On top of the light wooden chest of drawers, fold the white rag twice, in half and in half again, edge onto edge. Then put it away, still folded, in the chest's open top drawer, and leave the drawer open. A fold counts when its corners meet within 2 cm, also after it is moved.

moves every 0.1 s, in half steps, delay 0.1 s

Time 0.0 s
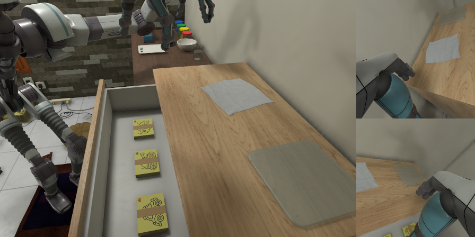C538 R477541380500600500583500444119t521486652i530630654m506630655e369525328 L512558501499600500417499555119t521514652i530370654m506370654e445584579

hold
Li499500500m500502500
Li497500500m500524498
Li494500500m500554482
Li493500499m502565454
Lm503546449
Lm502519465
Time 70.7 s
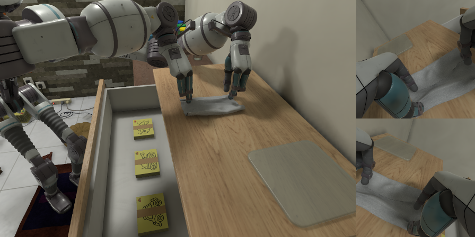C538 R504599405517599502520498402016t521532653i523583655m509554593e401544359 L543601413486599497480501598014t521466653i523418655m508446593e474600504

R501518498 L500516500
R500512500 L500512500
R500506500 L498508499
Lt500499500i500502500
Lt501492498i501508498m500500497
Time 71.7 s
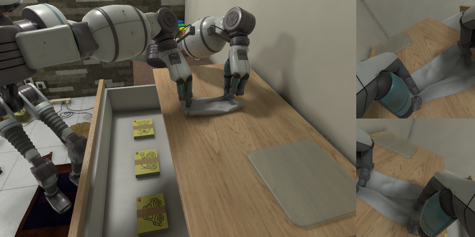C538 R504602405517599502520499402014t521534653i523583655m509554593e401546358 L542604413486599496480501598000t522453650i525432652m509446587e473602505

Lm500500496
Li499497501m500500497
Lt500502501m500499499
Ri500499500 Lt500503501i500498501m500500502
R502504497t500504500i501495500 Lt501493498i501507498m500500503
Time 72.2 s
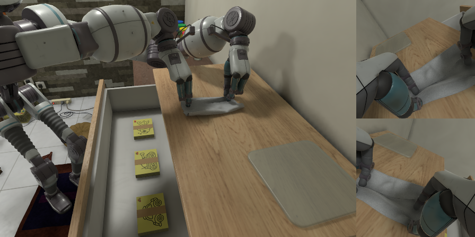C538 R504602405517599502520499402014t522534653i523582655m509554593e401546358 L542604413486599496480501598000t522457652i524427654m509445583e473602505

R501504494t500505500i501494500 L502504497498500499500t502481493i503520493m500500502
R502504492t500505500i501494500 L503504495t504469487i506530486m500499498
R502504492t499505500i500494500 L501502494497500501500i505527487m500500497
R502504492t499505500i500494500 L502502492t503472488m500500496
R502504492t500505500i501494500 L502502492t503472487i505528486m500500497
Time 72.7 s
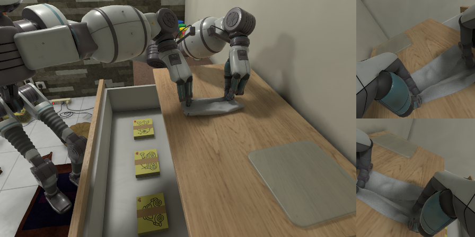C538 R504602404517599502520499402003t521540654i524573655m509554593e401547357 L543604412486599495480502598000t523451651i526432653m509445582e473602504

R502504492t500506500i501494500 L501502494t503471487i505529486m500499497
R502504492t500506500i501494500e495492497 L501502494
R502504492t500506499i501494499e495492497 L503502495i505530485
R502504492t500506499i501493498e499502497 L503502495t503469486
R502504492t499506500e499502497 L501502494
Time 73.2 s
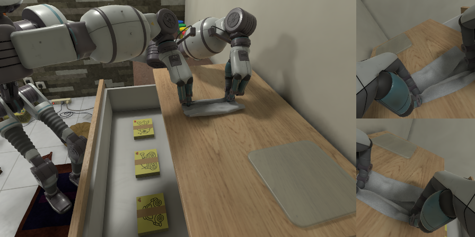C538 R505602402517599502520499402000t522547653i525564655m509554593e400546357 L543604410486599495480502598000t523452651i525433653m509444579e473602503

R503504490 L502502492i506530485
Rt500506500
Rt500507499
Li506531485
hold
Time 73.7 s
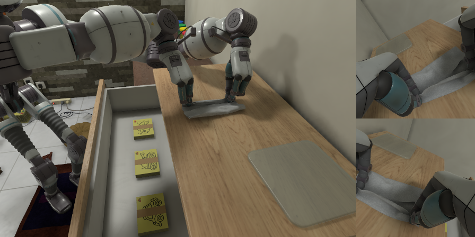C538 R505602401517599502520499402000t521550655i525565655m509554593e400546356 L543604409486599495480502598000t522452652i525433654m509444579e473602502

Rt501512496i501493498m500500499 Li506531484
Rt503526490i504479492m500500497 Lt503467485i506531484
Rt505538482i507466483m500499496
R501504498t506539481i508463481m500500496
Rt506539481m500500496
Rm500500496
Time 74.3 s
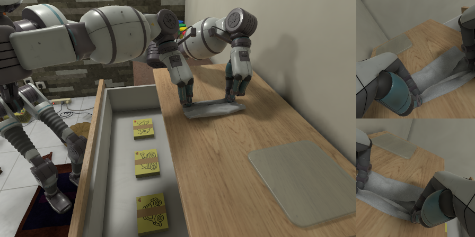C538 R505602401517599502520498402000t520553654i525565655m509554589e400546356 L543604409486599495480502598000t523452652i525433654m509444579e473602502

R501500498m500500496 L501500498
R501496498m500500496 L501494498
R500488496m500500496 L501486498
R500478496m500500496 L499478497
R499476497m500501497 L499476497
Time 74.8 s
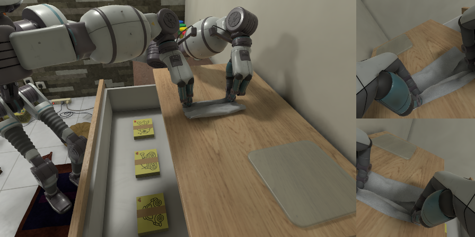C538 R505601400517599502520498402000t519553654i525565655m509554582e400545356 L544602409486599495480502598000t523452652i525433654m509444579e474600501

R501482498 L499482497
R501492498m500501499 L501492498
Rm500501499
Rt502499500i500501500m500500502
Ri500501500m500499507
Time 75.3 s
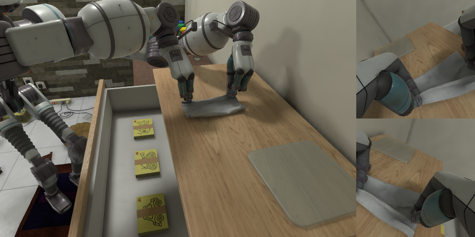C538 R505597400517599502520498402000t519553654i525565655m509555579e399544356 L544599409486599495480502598000t523452652i525433654m509444579e474598500

Rt502500499i500499500m500499509
Rt503515494i503484495m500501500
Rm500500496
Rt502508497i501493497m500500496
Rt501500499i499501500m500500497
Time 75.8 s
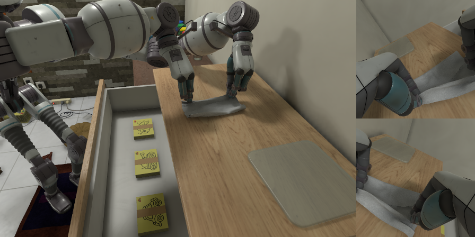C538 R505597400517599502520498402000t520551653i526564655m509555582e399544356 L544599409486599495480502598000t523452652i525433654m509444579e474598500

Rt501500500i499503501m500500503
Rt501501499i500503501m500499507
Rt501504499i500501500m500499508
Rt501507498i501495498
Rt502511497i502491497
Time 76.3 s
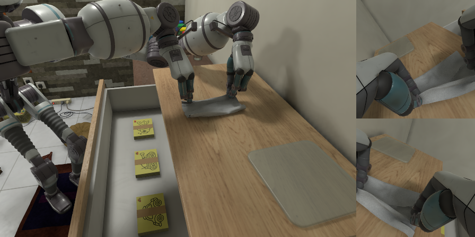C538 R505597400517599502520498402000t520549653i525566656m509554588e399544356 L544599409486599495480502598000t523452652i525433654m509444579e474598500

R500498504t501501498i500500499m500500501
R500498507t501487500i498514501m500500503
R500498512t500479500i497524501
R500498512t500482501i497518500m500501503
R500498512i499508499
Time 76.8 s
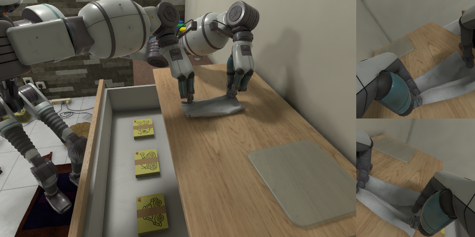C538 R505597401517599502520498402012t521536653i524583656m509554592e400544357 L544599409486599495480502598000t523452652i525433654m509444579e474598500

R499496513t501497500
R499496513t501500500
R497498512i499500500
R498498511
R499500509
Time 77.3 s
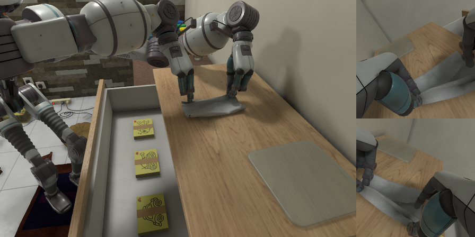C538 R505596405517599502520498402019t521531653i523586655m509555593e401543359 L544599409486599495480502598000t523452652i525433654m509444579e474598501

R500508507e501496505
R500516504
R499522502
R500524500
R500522500
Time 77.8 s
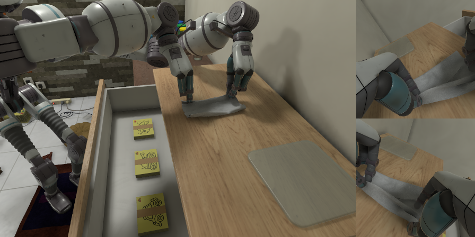C538 R505600406517599502520498402019t521531653i522586655m509555593e402545360 L543599409486599495480502598000t523452652i525433654m509444579e474598501

R500516500t500501500
R500508500i500499500
hold
R501502498t500500501
hold
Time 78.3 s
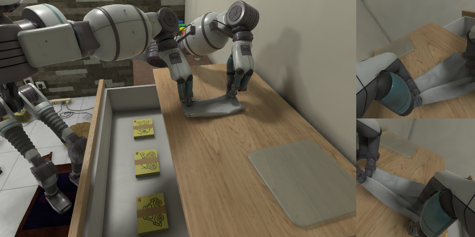C538 R505602406517599502520498402018t521531653i522586655m509555593e402546359 L543599409486599495480502598000t523452652i525433654m509444579e474598500

R501500498t500498501i500501500
R500492500502500501500t500498500
R502482497
R503476488
R502480480
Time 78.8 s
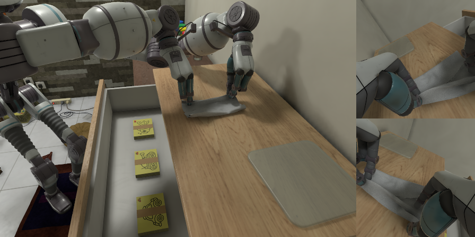C538 R505599405516599503520499402021t521529653i523586655m509555593e401545359 L544599409486599495480502598000t523452652i525433654m509444579e474598500

R502492469
R504504465e491500483
R504516477e492504486
R502520492e499506495
R500520500
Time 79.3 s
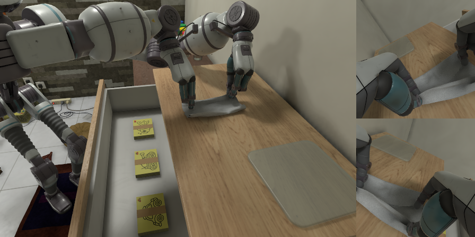C538 R506601399516599503520500402021t521529653i523586655m509555593e400545356 L543599409486599495480502598000t523452652i525433654m509444579e474599501

R500514500
hold
hold
hold
R501504498t500503500i500496500
R500504496t500506500i501494500
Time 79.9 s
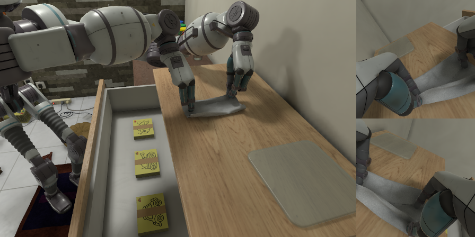C538 R506602399517599503520500402020t521529653i523586655m509555593e400546355 L543599409486599495480502598000t523452652i525433654m509444579e474598501

R501504494i501494500
R502504492t500505500i501494500
Rt499505500i500494500
R501504494t499505500i500494500
R501504494t499505500i500494500
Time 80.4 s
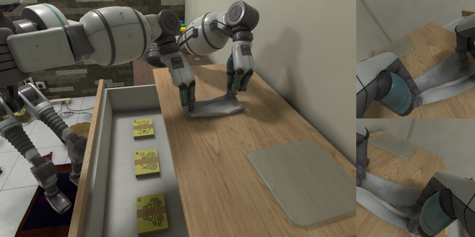C538 R506602398517599503520500402008t522537654i524576655m509555593e399546355 L543599409486599495480502598000t523452652i525433654m509444579e474598501

R501504494t500506500i501494500
R503504495t500506500i501494500
R503504495t500506500i501494500
R501504494t500506499i501494499
R501504494t500506500i501493499
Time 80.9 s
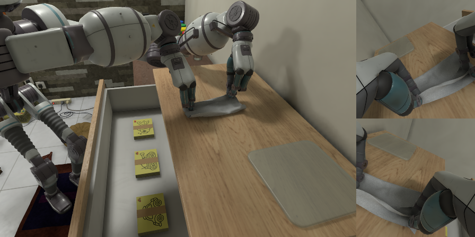C538 R506602396517599503520500402000t522545654i525566655m509555593e399547354 L543599409486599495480502598000t523452652i525433654m509444579e474598501

R501504494t499506500
Rt499501500
Rt500510497i501491498m500500499
R501506498t502524491i504477491m500499496
Rt504537484i507465483
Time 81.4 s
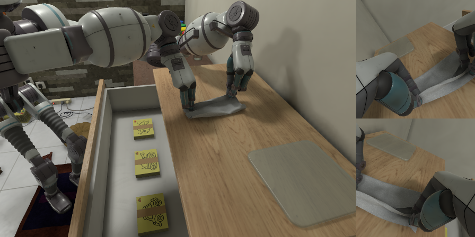C538 R506602395517599503520500402000t522546654i525565655m509555593e399547354 L543599409486599495480502598000t523452652i525433654m509444579e474598501

Rt505542481i508462480m500500496
Rt504542481m500500496
Rm500500496
Rm500500496
R502504501m500500496
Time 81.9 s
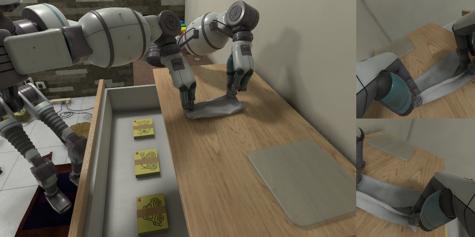C538 R506602395517599503520500402000t522547654i525563655m509554585e399547354 L543599409486599495480502598000t523452652i525433654m509444579e474598501

R502498501m500500496 L501498498
R502490501m500500496 L501494498
R501476498 L500486496
R499464497m500501498e495476504 L501476491
R499458497 L502466480
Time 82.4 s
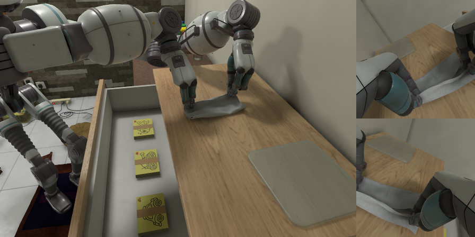C538 R507598395516599503520499402000t522547654i525563655m509555580e398544354 L544596407486599495480502598000t523452652i525433654m509444579e474596499

R499458497m500501499 L505462475
R500468496 L504468477
R500478496 L503480483
R501490498
L501498498
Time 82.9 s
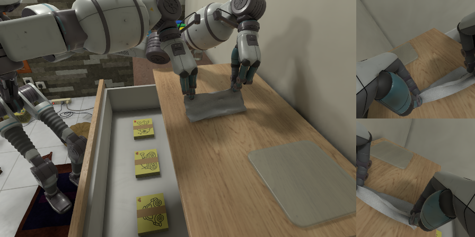C538 R507590394517599503520499402000t522547654i525564655m509556579e398541355 L545589403486599495480502598000t523452652i525433654m509444579e475590493

hold
L500500500
R500500500
R499494502 L498494503
R499484506500498500500 L499484506
R497470512500496500500i508462479 L497468512500496500500
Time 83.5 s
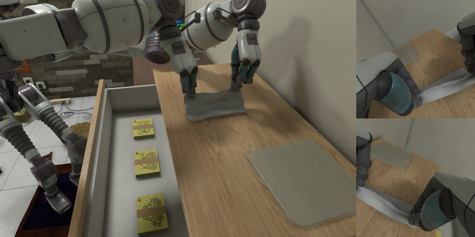C538 R507589394517599503520499402000t522547654i525564655m509556579e398540355 L545588403486599495480502598000t523452652i525433654m509444579e475590493

R496456519500494500500e493474508 L495454520500494500500
R493444524500494500500e493466512 L493444528500494500500
R493438528500494500500e494466515 L491440534500494500500
R491442534500494500500e498468520 L491442539500494500500
R491446539500496500500 L491446543
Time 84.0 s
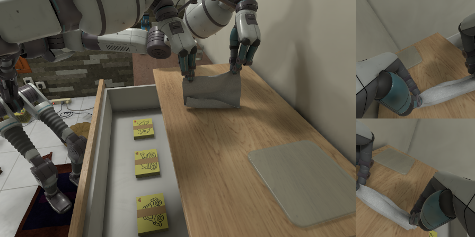C538 R505576400517599504525500403000t522548654i525564655m509556579e397534357 L543575410486599494475502597000t523452652i525433654m509444579e476585496

R492454542 L490452548
R491460543 L490458545
R491470534 L490470536
R495480520 L495480525
R498490511 L498490511
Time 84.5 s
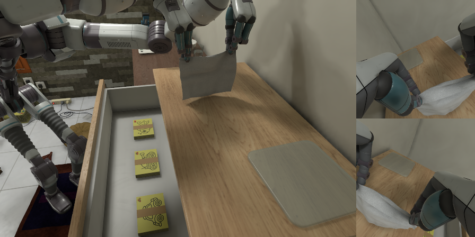C538 R502564411517599504526499404000t522548654i525564655m509556579e397527364 L540563421486599494474503597000t523452652i525433654m509444579e476581503

hold
L500500500
L500500500
hold
hold
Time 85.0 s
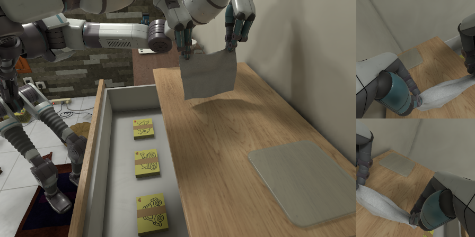C538 R502564411517599504526500404000t522548654i525564655m509556579e397527365 L540563422486599494474502597000t523452652i525433654m509444579e476580504

R500500500
hold
hold
hold
hold
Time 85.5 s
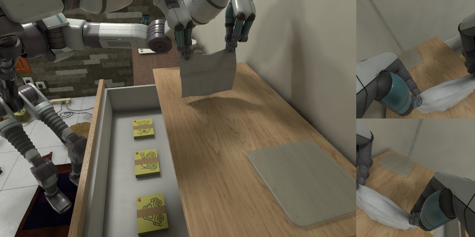C538 R502564411516599504526500404000t522548654i525564655m509556579e397527365 L540563422486599494474502597000t523452652i525433654m509444579e476580503

hold
hold
hold
hold
hold
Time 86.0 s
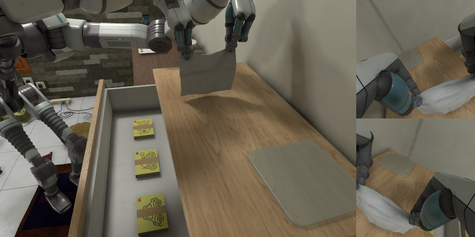C538 R502564411517599504526500404000t522548654i525564655m509556579e397527365 L540563422486599494474502597000t523452652i525433654m509444579e476580503

hold
hold
hold
hold
hold
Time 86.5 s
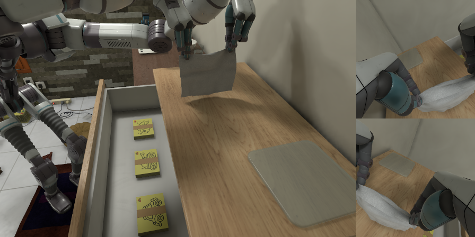C538 R502564411517599504526500404000t522548654i525564655m509556579e397527365 L540563422486599494474502597000t523452652i525433654m509444579e476580503

hold
hold
hold
hold
hold
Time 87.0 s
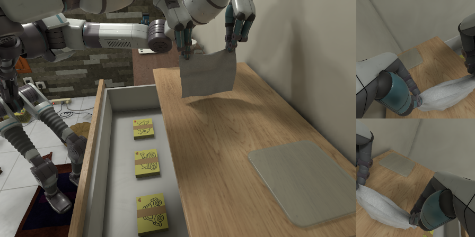C538 R502564411516599504526500404000t522548654i525564655m509556579e397527365 L540563422486599494474502597000t523452652i525433654m509444579e476580503

hold
hold
hold
hold
hold
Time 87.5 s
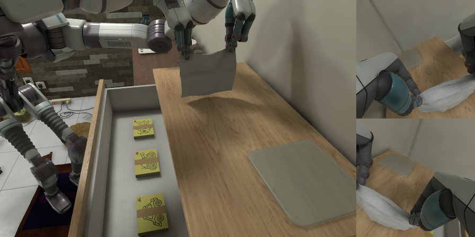C538 R502564411517599504526500404000t522548654i525564655m509556579e397527365 L540563422486599494474502597000t523452652i525433654m509444579e476580503

hold
R501502498 L501506498
R501506494502500501500 L501512494
R504514486 L503520488503500499500
R505518480503500499500 L505526480504500500500
R507516472504500500500 L508524470
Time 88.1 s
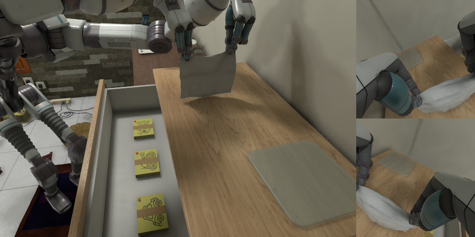C538 R503566409516599505526500404000t522548654i525564655m509556579e397529363 L540566420486599495474501597000t523452652i525433654m509444579e476582502

R510514464e493510480 L510520464504500500500
R512514456503500502500e490508478 L511514458504498500500
R511512453504500500500e493510477 L510512452
R511514453504500500500e494516475 L511516453504500500500
R511520453504500500500e492516474 L511522453
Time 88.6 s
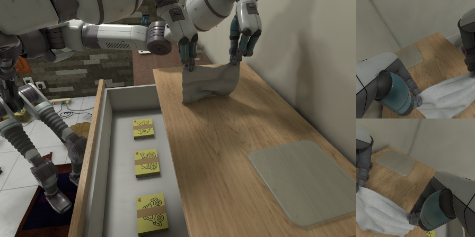C538 R506570399515598509526504404000t522548654i525564655m509556579e396532357 L543571409485599498473498596000t523452652i525433654m509444579e476579492

R511526453504500500500 L511524453503500499500
R510530455504500500500 L511530453504500500500
R510530455 L512530456
R512530456504500500500 L512530456503500499500
R511532458 L511532458504500500500
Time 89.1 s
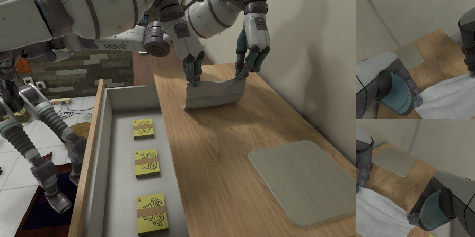C538 R509576388514598512526508404000t522548654i525564655m509556579e394536352 L546578398484599502474494596000t523452652i525433654m509444579e475577483

R509534457503500502500 L511532458
R511534458504500500500e496516484 L509534457503500499500
R512534461 L510534459503500499500e491488464
R509532461503500499500 L509534461504500500500e488484462
R507530465504500500500 L507528465e491482460
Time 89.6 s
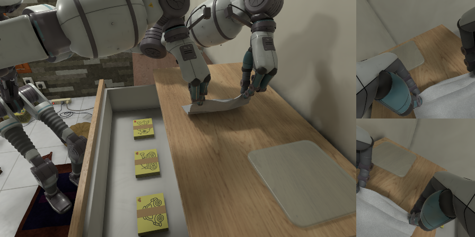C538 R512586376513598515526512404000t522548654i525564655m509556579e393543346 L550588386483598506474490596000t523452652i525433654m509444579e472573469

R506524471 L506524471503498499500
R506514482 L507516481
R503506495
R500500500
hold
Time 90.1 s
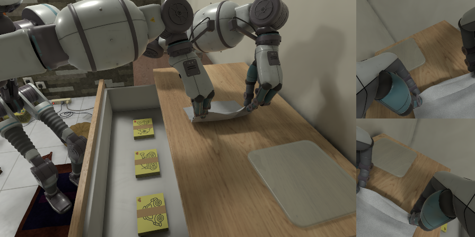C538 R514591370513598517526513404000t522548654i525564655m509556579e393546344 L551592381483598507474488596000t523452652i525433654m509444579e471571464

hold
hold
R499500506502500501500 L500500504502500501500
R496496514 L496496514
R495494525503500502500 L493494524504500500500
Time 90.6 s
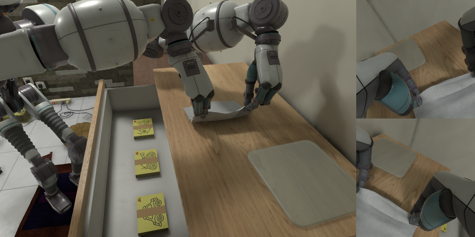C538 R513591371513598518526514405000t522548654i525564655m509556579e393545344 L551592382482598508474488596000t523452652i525433654m509444579e471572465

R492492533505500503500 L491494534506500501500
R491494539508500502500 L490496541506500501500
R489496542508500502500 L491498543505500503500
R489502542506500501500 L491502543507500504500
R490506541506500501500 L490506541508500502500
